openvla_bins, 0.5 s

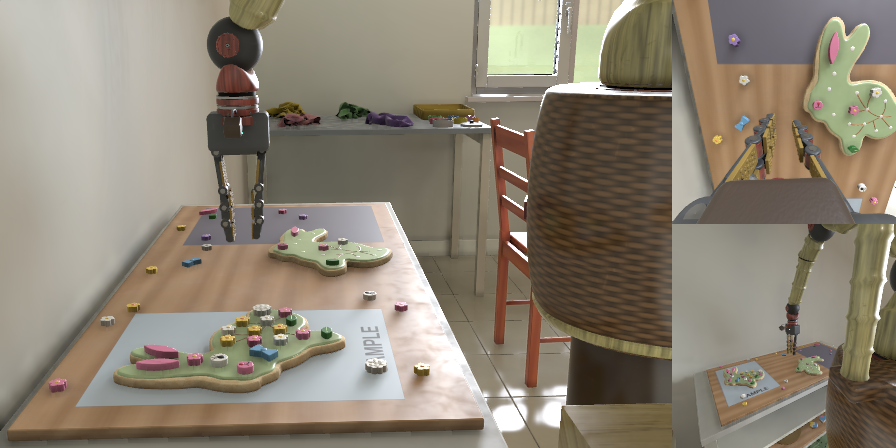R -147 3 1104, 1 97 25, 100 -3 7, 27. Base. Camera 353, -1 -97 -25

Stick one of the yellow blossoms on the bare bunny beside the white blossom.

48 139 100 129 130 128 51 128 128 128
